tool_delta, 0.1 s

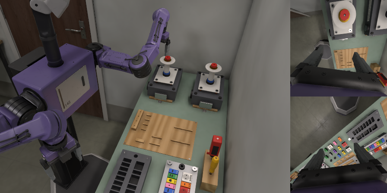R -263 719 454, 0 100 0, 71 0 71, 94. L 88 738 1238, 0 100 -1, 83 0 -55, 94. Base. Camera 1092, 1 66 75, 100 -1 0

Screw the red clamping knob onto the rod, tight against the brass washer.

done
